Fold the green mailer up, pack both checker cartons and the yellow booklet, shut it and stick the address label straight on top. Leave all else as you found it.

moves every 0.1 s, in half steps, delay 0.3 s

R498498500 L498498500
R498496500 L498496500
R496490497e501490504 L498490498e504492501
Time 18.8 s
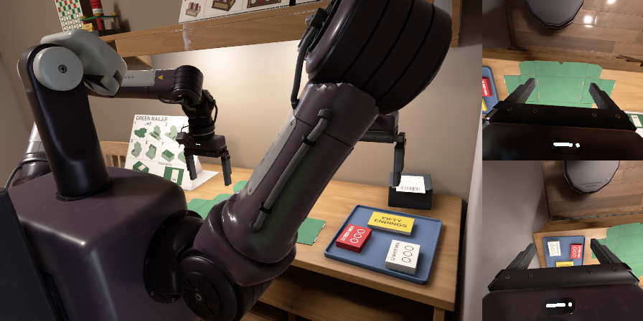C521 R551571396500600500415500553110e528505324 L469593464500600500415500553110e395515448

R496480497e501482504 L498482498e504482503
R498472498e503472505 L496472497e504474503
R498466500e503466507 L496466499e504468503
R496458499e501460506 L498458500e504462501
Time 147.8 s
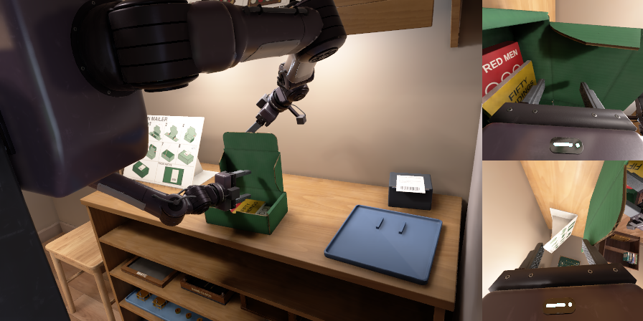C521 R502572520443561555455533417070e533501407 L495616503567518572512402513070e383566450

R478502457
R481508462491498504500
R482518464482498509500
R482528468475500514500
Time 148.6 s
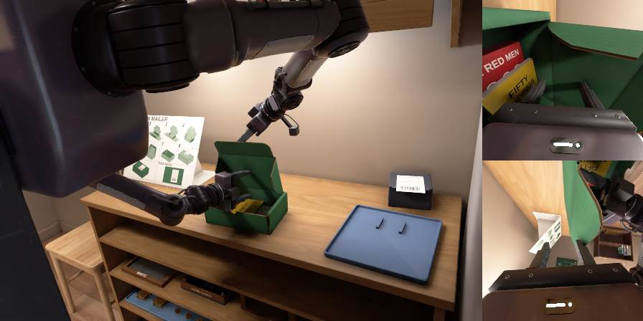C521 R494577504438563547453518413051e539500399 L495616502567518572512402514069e383566450

R497554495464500516500
R502546502469502513500
R500540502475500512500
R498528500484500507500
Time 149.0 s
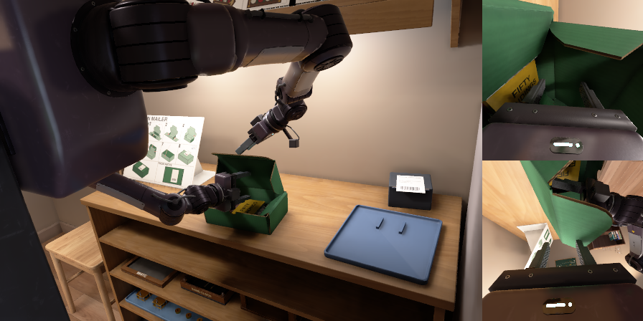C521 R492586500428563529454488412052e533507407 L494616502567520571513402515070e382566451

hold
hold
R496506497503500496481 L500498502505500497461
R497510495509500494500
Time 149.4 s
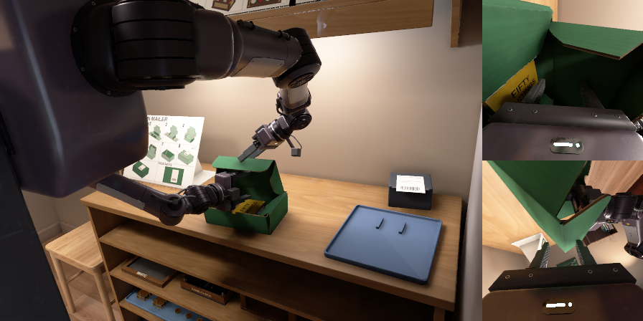C521 R493593501422560518456467416052e522514416 L494616502567520571513402515070e382566451

R495514495516500491500
R495512495512500492500
hold
hold
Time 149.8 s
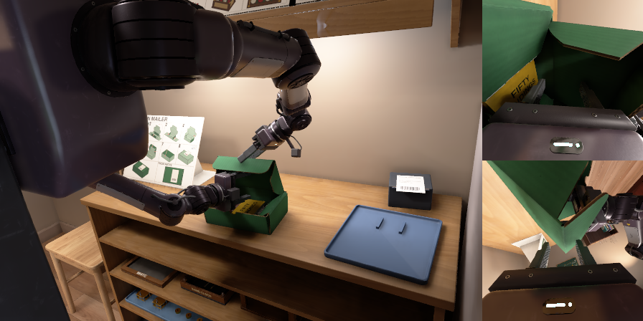C521 R493594501423561519455470416052e524514415 L494616502567519571512402515069e382566450

hold
hold
hold
hold
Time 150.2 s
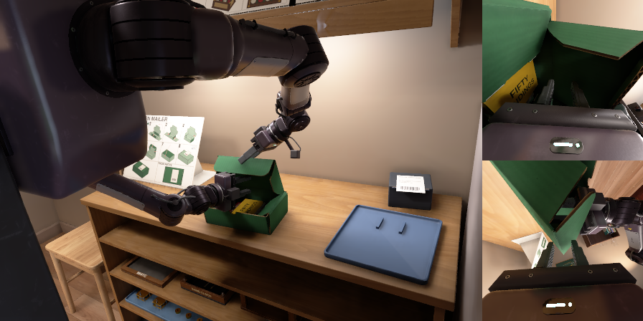C521 R492594500424561522455475414034e526513413 L495616502568518571512402514031e383566450

L487488492
R498504500 L477476479
L463476460
L447482445
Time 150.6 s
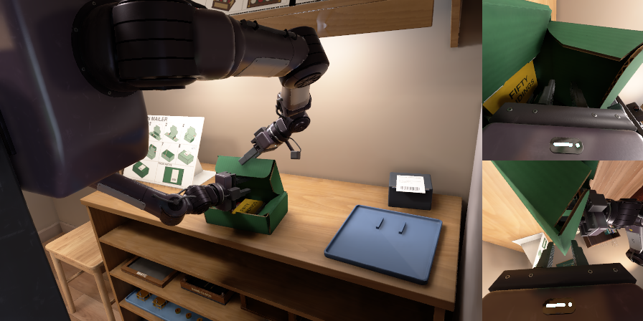C521 R492595500424562522455475414034e526513413 L495616502567518572512402514031e383566450

L438486440500498500500
L439488444496494499500
L447490466486488497500e465498493
L457496488476482498500
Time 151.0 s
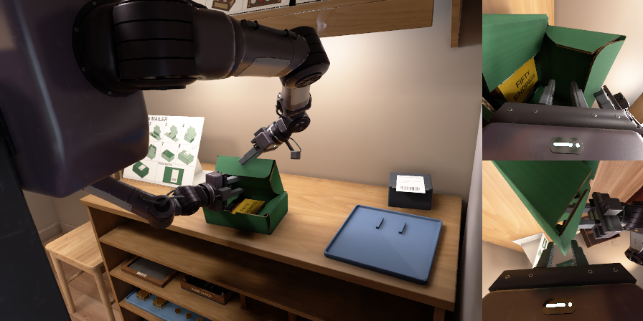C521 R492595500424562522455475414034e526513413 L487612495567518572512402513031e373566450

L461498503472478497500
L460498505470478496500
L460498505470478496500
L460498505470476498500
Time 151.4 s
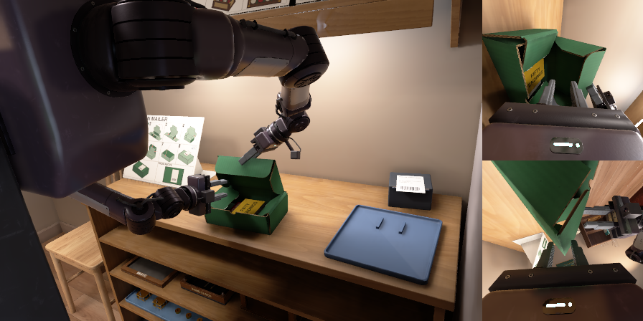C521 R492595500424562522455475414034e526513413 L476610487563523574510403522031e364566448

L462496505470476496500
L463498503470478496500
L462498505470478498500
L462498505470476498500
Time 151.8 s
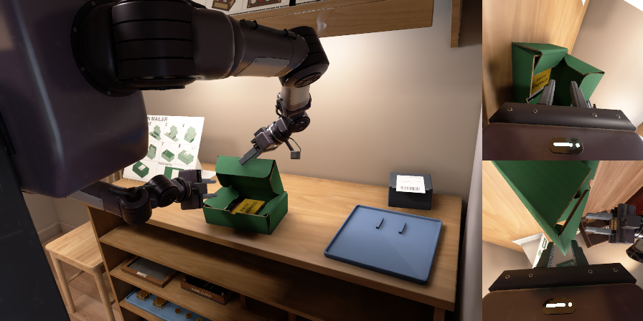C521 R492595500424562522455475414034e526513413 L467609488549542577501412547031e360566446

L469498502472476497500
L477500502472478497500
L492502500470478498500
L506502499470476498500
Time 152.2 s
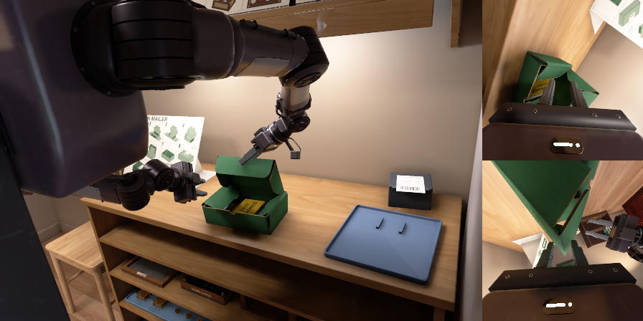C521 R492595500424562522455475414034e526513413 L458609489536559572489425566031e356565444

L514502499470476496500
L516502499470478496500
L516502499470478498500
L515504497470478498500
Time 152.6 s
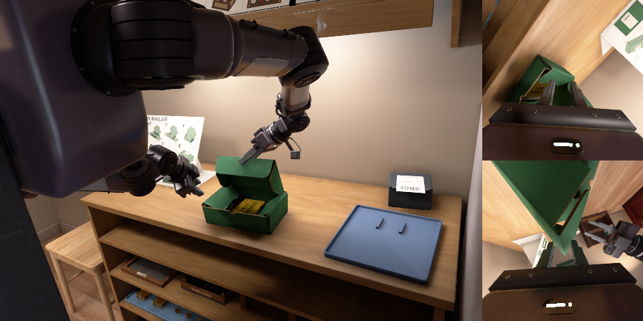C521 R492595500424562522455475414034e526513413 L456609489527572564477440577031e359567442

L517502497470478496500
L514502499470478496500
L516502499470478496500
L514502499472478499500
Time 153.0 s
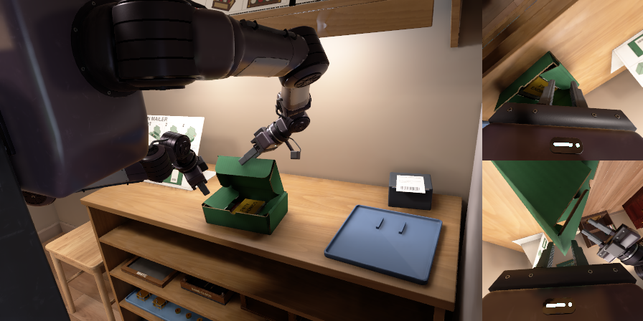C521 R492595500424562522455475414034e526513413 L460610490517586548460462583031e370571437

L513502498476480498500
L510500500480484498500
L504500499488492500500
hold
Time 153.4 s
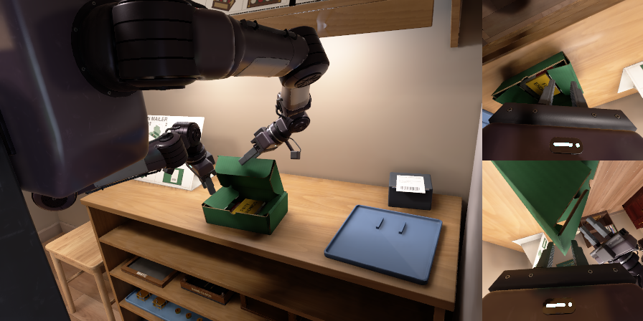C521 R492595500424562522455475414034e526513413 L464611489512595529445482582031e382572433

L498500498
hold
hold
L498498502
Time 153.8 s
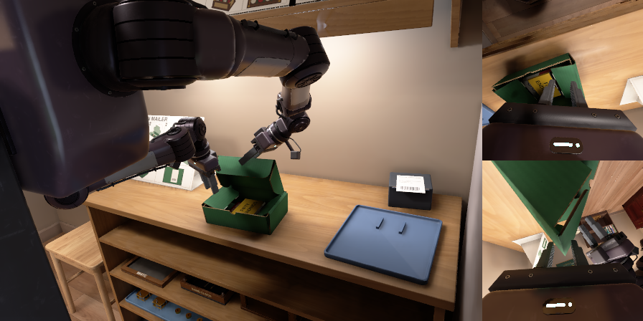C521 R492595500424562522455475414034e526513413 L466612489511597521439490579031e387572432

Le518496503
Le523494506
Le524496504
Le523496506
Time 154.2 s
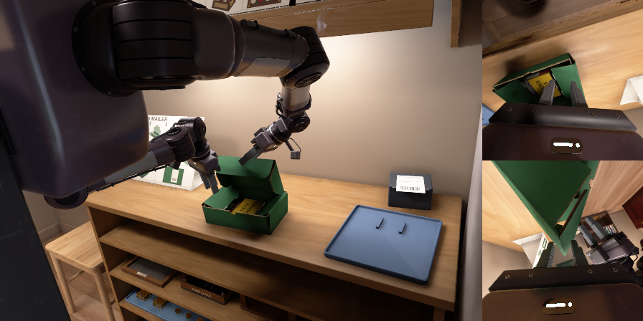C521 R492595500424562522455475414034e526513413 L466612489511597521439490579031e387572433

hold
hold
hold
hold
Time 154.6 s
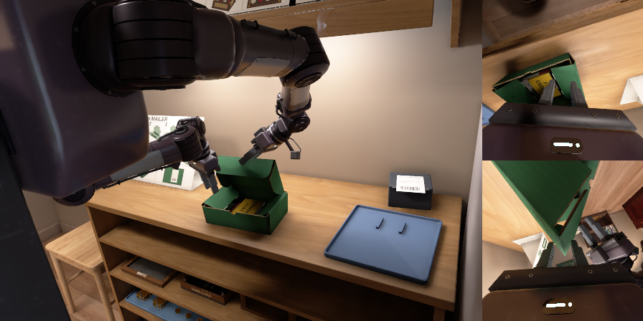C521 R492595500424562522455475414034e526513413 L466612489512597521439490579031e391571434

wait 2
Le491504492
L498498498500500500469
L494500501503496496500e489506484
L493502505508492491500e489508471
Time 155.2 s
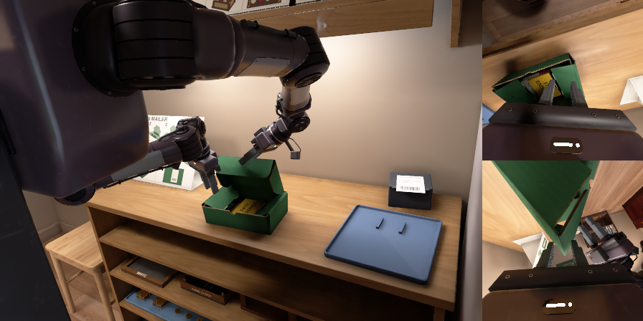C521 R492595500424562522455475414034e526513413 L466612489511597521439490579031e391571434

L492504509511488486500
L492506511514482482500
L489506514516480481500
L489506514516480481500
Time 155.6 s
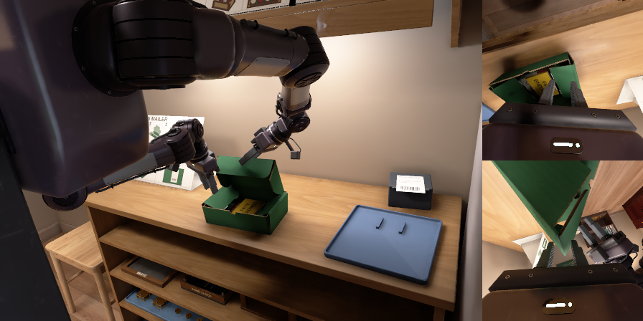C521 R492595500424562522455475414034e526513413 L465612490514596525436490576029e387572431

L487506514516480481500
L487508514518480481500e500500437
L487508514518480481500e487500453
L487506514516480479500e478498465
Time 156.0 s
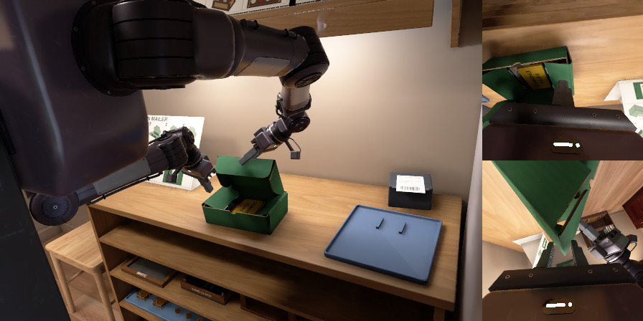C521 R492595500424562522455475414034e526513413 L463614493523590538424493564000e388574416

L489508514514482482500e479498480
L494510511510488488500e487500493
L498516510505494493500e496502499
L502522509503498496500
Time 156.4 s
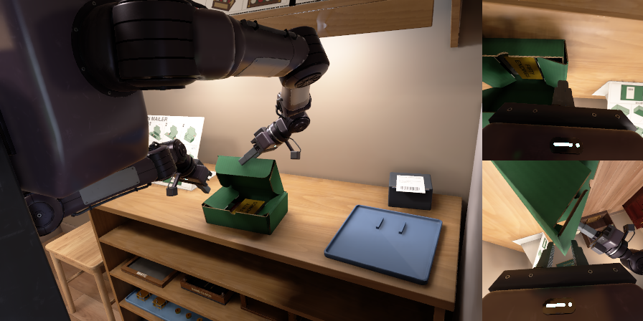C521 R492595500424562522455475414034e526513413 L460616497529580552414498551000e385574405

L505522507
L505520505
L506516501
L505516495
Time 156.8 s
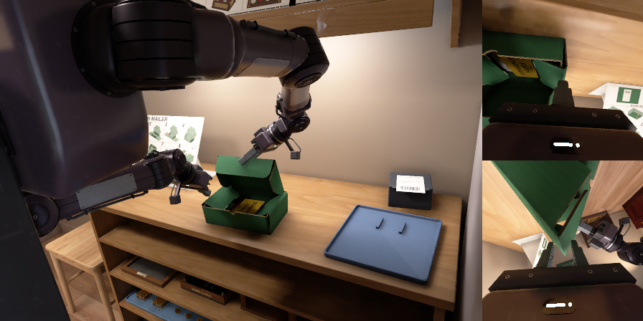C521 R492595500424562522455475414034e526513413 L461620499530576557412500547000e383574403

L505518495
hold
hold
hold
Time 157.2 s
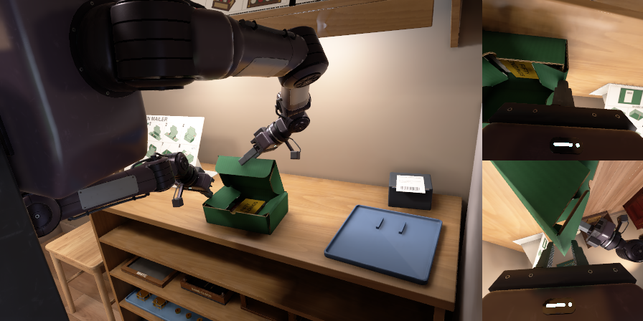C521 R492595500425562522455476414034e526513413 L462621500531575558412500547000e384574404

hold
hold
hold
hold
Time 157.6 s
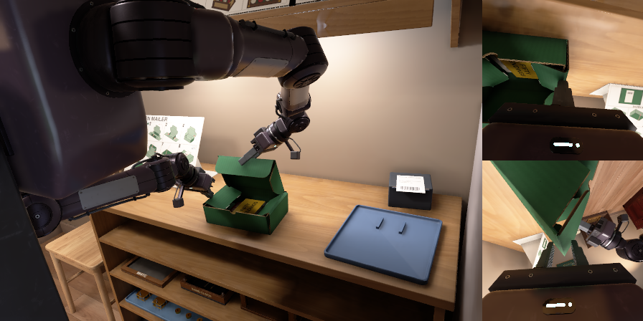C521 R492595500425562522455475414034e526514413 L462621499531575558412500547000e384574404

hold
hold
R501494506500500498540
R504482511500500498540
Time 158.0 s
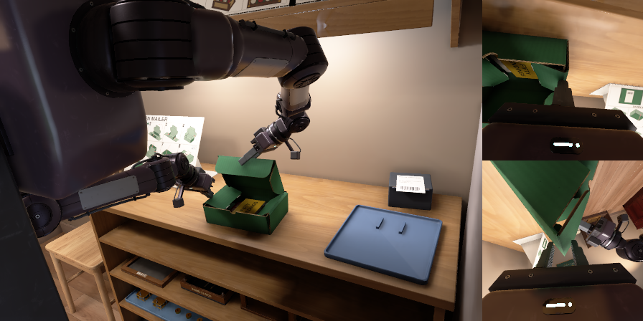C521 R492595500425562522455475414034e526514413 L462621499531575558412500547000e384574404

R508472512500500500540
R511466508500500500540
R515448505500500500529
R518430499
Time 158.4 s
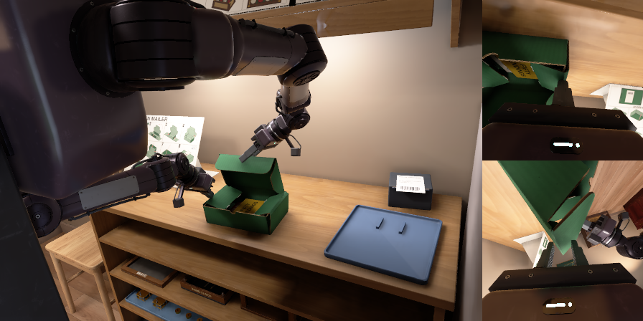C521 R493593501425562522455476414039e526513414 L463621499531576558412500547000e384574404

R525430495500502500500
R529444487498506502500
R540472471495516507500e541484453
R552498453494526511500e556502427
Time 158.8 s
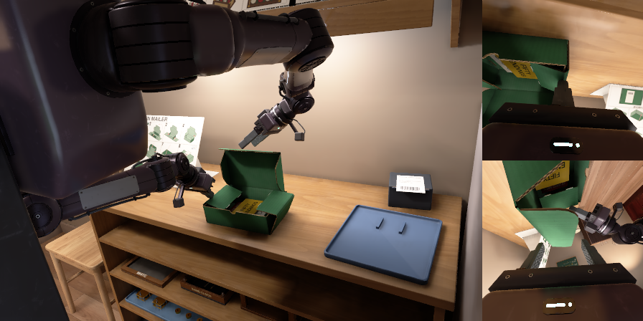C521 R497580502425562523454476415075e528506412 L463621499531576558412500547000e384574404

R560514440493532513500
R562518438493534515500
R560520440491534515500
R555520445491534515500
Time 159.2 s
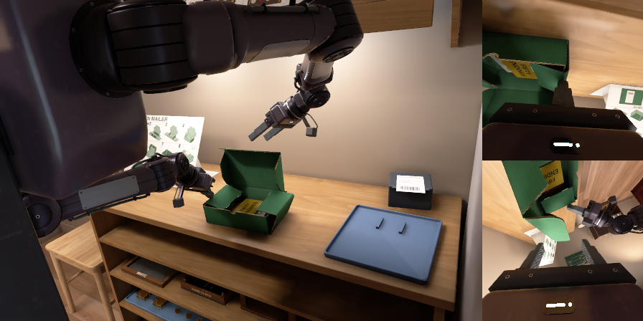C521 R507576494426559532443470423075e538502401 L463621499531576558412500547000e384574404

R547524454492534513500
R539528465492534513500
R531532477491534515500
R523536488491534515500
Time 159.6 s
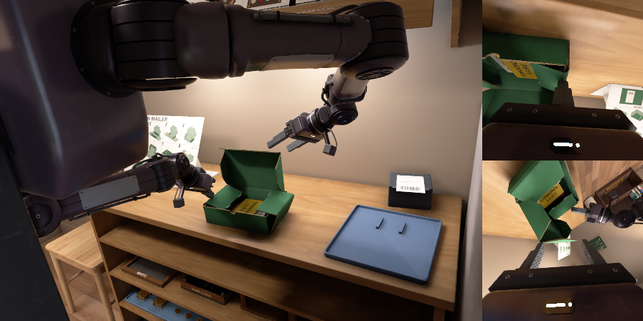C521 R521580481430553548429458443075e547508380 L463621499531576558412500547000e384574404

R517538495492534513500e499524471
R514540499492534513500e497524475
R514542501493534513500e495528481
R512542500493534513500
